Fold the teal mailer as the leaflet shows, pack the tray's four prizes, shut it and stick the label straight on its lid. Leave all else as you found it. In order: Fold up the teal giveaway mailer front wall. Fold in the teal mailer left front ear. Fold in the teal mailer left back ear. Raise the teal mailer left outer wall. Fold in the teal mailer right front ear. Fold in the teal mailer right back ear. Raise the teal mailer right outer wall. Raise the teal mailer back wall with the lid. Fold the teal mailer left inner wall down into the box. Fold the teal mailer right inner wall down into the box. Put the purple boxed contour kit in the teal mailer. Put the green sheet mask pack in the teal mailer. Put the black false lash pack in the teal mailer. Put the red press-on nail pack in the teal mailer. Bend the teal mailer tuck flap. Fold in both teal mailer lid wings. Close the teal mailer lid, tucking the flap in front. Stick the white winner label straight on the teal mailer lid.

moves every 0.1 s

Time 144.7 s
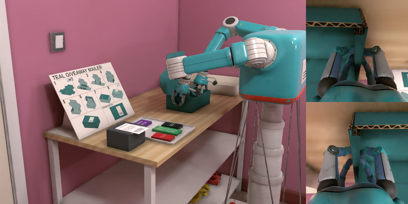C516 R566625727483598511404485478021t500479620i514500615m500513617r477500620e617528759 L536626680482598512523516404011t500512620i512500620m500488621r488500621e529563603

Rt500497500i503500501m500503500r497500501
Rt500486502i520500506m500521504r487500502
Rt500482503i530500508m500531505r483500503
Rt500485502i524500506m500526505r485500502
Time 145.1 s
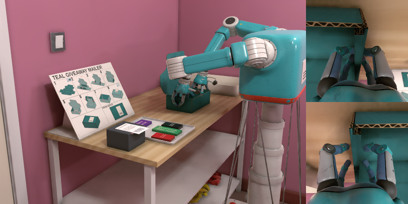C516 R566625727483598511404486478055t500465623i533500622m500534622r465500622e617527759 L536626680482598511523516404011t500512620i512500620m500488621r488500621e529563603

Rt500491501m500514502
Rm500504501
Rr498500500
Rt500499500
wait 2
R500491500 L500501498
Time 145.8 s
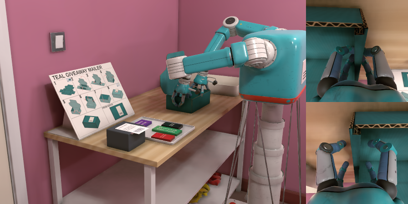C516 R566625727483598511404486478070t500459623i541500623m500542623r459500623e617527759 L536626680482598511523516404011t500512620i512500620m500488621r488500621e529563603

R500482500499500499500 L500499498
R500474500498500498500e506483501
R501469501498500497500 Lt500476481i469500471m500534468r533500470
R504463503497499498500 L501499499t500481487i475500480m500528478r527500479
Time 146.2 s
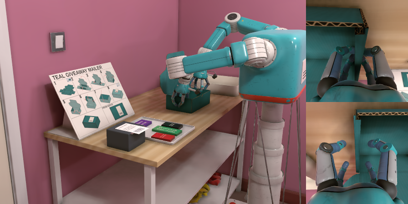C516 R566615728485598509403488478070t500459623i541500623m500542623r459500623e620521760 L536626679482598511523515404011t500512620i512500620m500488621r488500621e529562603

R511463505496499498500 Lt500482488i476500481m500527479r526500480
R523470511494499499500 Lt500480486i474500479m500529477r528500478
R534480516492499501500 Lt500481488i476500481m500527479r526500480
R539486517491500502500e549493525 Lt500480486i474500479m500529477r528500478
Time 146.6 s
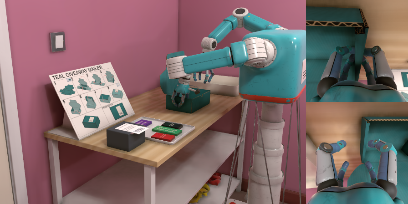C516 R573603731487599502403487478070t500459623i541500623m500542623r459500623e635514769 L536626679482598511523515404011t500512621i512500620m500488621r488500621e529562603

R538488517492500502500e549496521 Lt500481487i476500481m500527479r526500480
R535488515493499502500e549499518 Lt500478485i472500477m500530475r529500476
R532490514493499502500e546501514 Lt500476482i469500473m500533470r532500472
R528492512494499501500e540503510 Lt500474479i467500468m500536465r535500467
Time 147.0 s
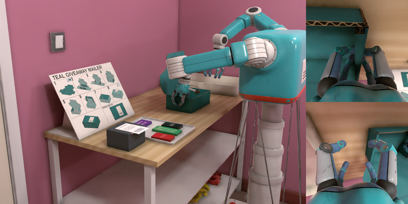C516 R589598738483598490404481479070t500459623i541500623m500542623r459500623e657513777 L536626679482598511523515404011t500512621i512500620m500488621r488500621e529563603

R524493510495500501500e535502506
R519493509496500501500
R515494507497499500500
R509496504498500500500
